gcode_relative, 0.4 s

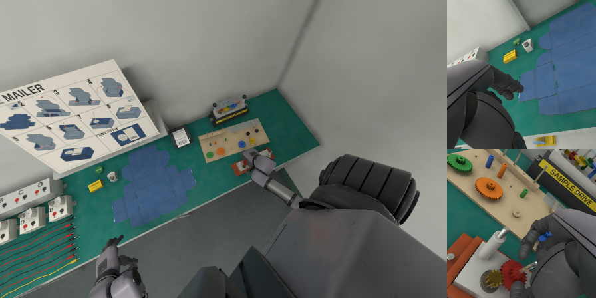R 267 -329 852, -5 4 -100, 92 -39 -6, 16, tips 16 24 109, 23 66 109, 5 44 71, -11 40 64, -27 38 58. L 381 347 1005, 0 0 -100, -100 0 0, 96, tips 15 12 123, 26 -105 124, 5 -106 125, -16 -106 122, -40 -102 103. Base. Camera 197 -42 1727, 24 -27 -93, -74 -67 0

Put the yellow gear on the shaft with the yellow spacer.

T1 G91 G1 X3.7 Y-9.2 Z60.1 A0.0 B0.0 C0.0 S14.8
T1 M100 (middle) 0.0 0.1 1.2
T1 M100 (little) 0.2 -0.1 0.9
